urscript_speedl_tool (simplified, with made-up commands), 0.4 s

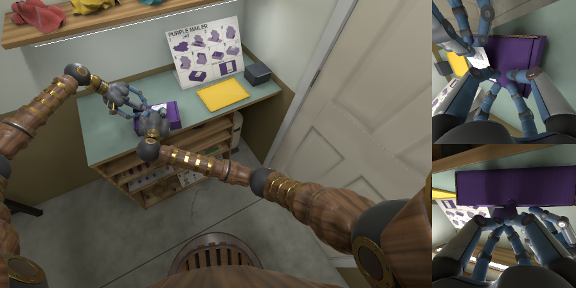R -268 673 596, -14 38 91, -74 -65 16, 1, tips 0 -12 178, 14 -1 177, 1 8 177, -11 -1 177. L -358 695 646, 56 82 15, -38 41 -83, 24, tips 0 21 178, 22 0 179, 0 -22 179, -22 -1 179. Base. Head -7 57. Camera 1645, 0 84 54, 100 0 0

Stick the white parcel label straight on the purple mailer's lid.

right: speedl(in_tool([0.023, -0.025, 0.003, 0.00, 0.00, 0.00]), a=5)
right: rq_move(255)
right: set_thumb([0.000, -0.003, 0.000])
right: set_index([0.000, 0.000, 0.000])
right: set_middle([0.000, 0.000, 0.000])
right: set_ring([0.000, 0.000, 0.000])
left: speedl(in_tool([0.000, 0.000, 0.000, 0.00, 0.00, 0.00]), a=5)
left: rq_move(205)
left: set_thumb([0.000, -0.003, 0.000])
left: set_index([0.000, 0.000, 0.000])
left: set_middle([0.000, 0.000, 0.000])
left: set_ring([0.000, 0.000, 0.000])
set_base([0.000, 0.000, 0.000])
set_head([0.00, 0.00])
